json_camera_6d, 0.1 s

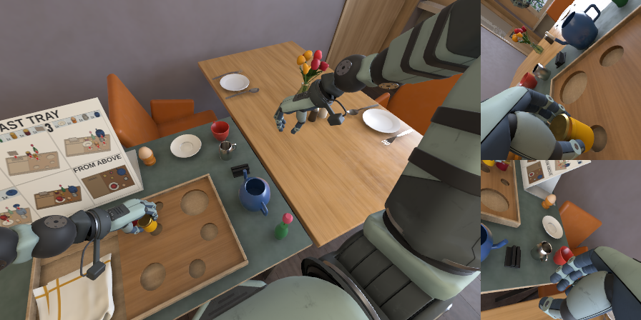R 130 -87 565, 0 61 80, -92 -32 24, 20, tips 13 23 105, 18 56 106, 3 55 105, -10 56 102. L -246 164 537, 7 52 85, -64 68 -36, 27, tips 13 -19 105, 18 -58 105, 3 -58 105, -11 -53 102. Base. Head -26 53. Camera 603, 0 -60 -80
{"right": {"position": [0.130, -0.087, 0.565], "rotation": [-0.397, 0.730, -0.556, -0.918, -0.317, 0.239], "gripper": 0.020, "thumb": [0.013, 0.023, 0.105], "index": [0.018, 0.056, 0.106], "middle": [0.003, 0.055, 0.105], "ring": [-0.010, 0.056, 0.102]}, "left": {"position": [-0.246, 0.164, 0.537], "rotation": [0.763, 0.521, -0.382, -0.642, 0.680, -0.355], "gripper": 0.027, "thumb": [0.013, -0.019, 0.105], "index": [0.018, -0.058, 0.105], "middle": [0.003, -0.058, 0.105], "ring": [-0.011, -0.053, 0.102]}, "base": [0.000, 0.000, 0.000], "head": [-0.457, 0.926]}

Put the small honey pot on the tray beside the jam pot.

{"right": {"position": [0.131, -0.087, 0.565], "rotation": [-0.397, 0.730, -0.556, -0.918, -0.317, 0.238], "gripper": 0.020, "thumb": [0.013, 0.022, 0.104], "index": [0.018, 0.055, 0.106], "middle": [0.003, 0.055, 0.105], "ring": [-0.010, 0.056, 0.102]}, "left": {"position": [-0.244, 0.170, 0.545], "rotation": [0.764, 0.522, -0.380, -0.641, 0.681, -0.353], "gripper": 0.012, "thumb": [0.015, -0.039, 0.099], "index": [0.018, -0.046, 0.102], "middle": [0.004, -0.051, 0.103], "ring": [-0.011, -0.052, 0.102]}, "base": [0.000, 0.000, 0.000], "head": [-0.457, 0.926]}
